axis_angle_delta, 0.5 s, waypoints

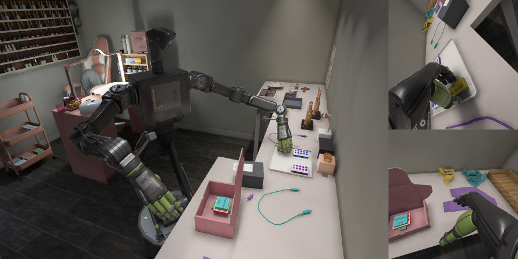R 638 -259 244, -10 47 -88, 100 5 -9, 96, tips 15 -12 123, 21 106 124, 4 106 125, -13 107 122, -28 104 102. L 425 560 21, 20 15 -97, -64 77 -1, 42, tips 15 -19 124, 21 -75 125, 4 -75 125, -12 -76 122, -27 -78 109. Base. Camera 1171 -463 774, -77 44 -46, 52 85 -5

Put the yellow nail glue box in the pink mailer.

right position: 0.0 0.0 0.0; thumb: 0.0 0.0 0.0
left position: 0.0 -0.1 0.0; rotation: 0.82 -0.52 -0.25 0.1; gripper: 3.1; thumb: 0.0 -0.5 0.0; index: 0.0 0.7 0.0; middle: 0.0 0.7 0.0; ring: 0.0 0.9 0.0; little: 0.0 0.9 0.0
base: 0.0 0.0 0.0
